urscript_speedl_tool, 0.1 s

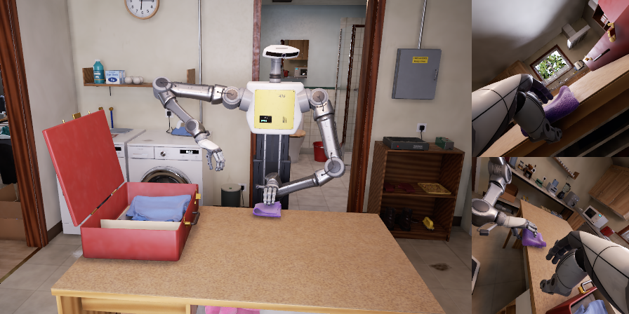R -93 541 1768, 11 99 -8, 76 -14 -64, 44, tips 14 21 134, 25 81 135, 6 81 135, -11 82 132. L 163 713 1687, -11 67 -73, 10 74 67, 64, tips 12 -11 134, 25 -91 135, 7 -91 135, -12 -92 132. Base. Camera 729, 0 27 96, 100 -1 0

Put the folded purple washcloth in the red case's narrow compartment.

speedl(in_tool([0.000, 0.000, 0.000, 0.00, 0.00, 0.00]), a=5) # right
rq_move(147) # right
set_thumb([0.000, 0.000, 0.000]) # right
set_index([0.000, 0.000, 0.000]) # right
set_middle([0.000, 0.000, 0.000]) # right
set_ring([0.000, 0.000, 0.000]) # right
speedl(in_tool([-0.001, 0.008, -0.006, 0.00, 0.00, 0.00]), a=5) # left
rq_move(144) # left
set_thumb([0.002, 0.011, 0.000]) # left
set_index([0.000, 0.000, 0.000]) # left
set_middle([0.000, 0.010, 0.000]) # left
set_ring([0.000, -0.012, 0.000]) # left
set_base([0.000, 0.000, 0.00])
